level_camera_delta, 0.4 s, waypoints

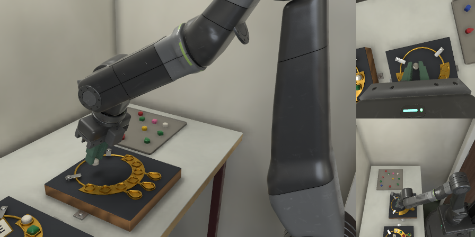R -171 410 669, -31 93 22, 58 0 82, 16. Base. Camera 1286, 2 42 91, 100 -5 0

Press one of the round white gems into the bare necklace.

R501512440500499500484 B500500500
